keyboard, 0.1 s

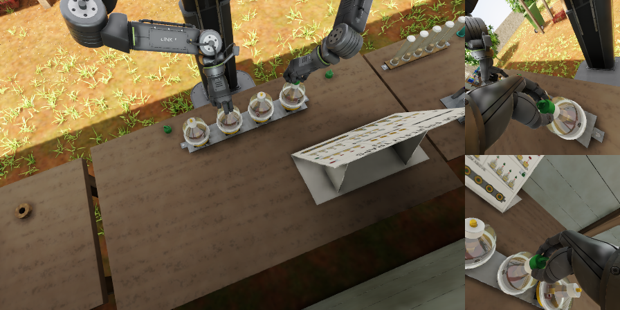R -75 687 454, -1 100 0, 25 0 -97, 23, tips 12 20 105, 21 56 106, 5 55 105, -8 35 48, -18 35 43. L 157 687 546, 0 100 0, 99 0 -17, 23, tips 12 -21 104, 21 -57 106, 5 -56 105, -9 -35 47, -18 -36 43. Base. Camera 841, -8 92 38, 100 8 0

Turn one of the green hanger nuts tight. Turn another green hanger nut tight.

R> q10 z3 thumb 0 -2 0 middle 0 2 0 L> q10 z3 thumb 0 2 0 index 0 -2 0 middle 0 -2 0
